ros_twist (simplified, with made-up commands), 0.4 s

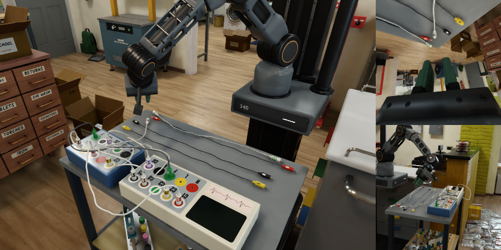R 468 -295 1000, -38 -42 -83, 75 -66 0, 21. Base. Camera 1004 283 1372, -69 -50 -53, -59 81 1

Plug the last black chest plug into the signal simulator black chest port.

twist: {linear: {x: -0.078, y: -0.083, z: -0.048}, angular: {x: -0.33, y: 0.22, z: 0.61}}
gripper: {position: 0.021}
cmd_vel: {linear: {x: 0.000, y: 0.000}, angular: {z: 0.000}}
